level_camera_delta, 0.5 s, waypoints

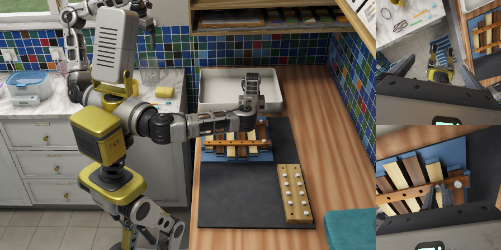R 224 1066 1433, 0 100 1, 100 0 -7, 15. L -229 705 1515, 0 100 0, 79 0 -62, 110. Base. Camera 1132, -3 60 80, 100 6 0

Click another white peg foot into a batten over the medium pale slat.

R500501499500500500515 L500500500 B500500500
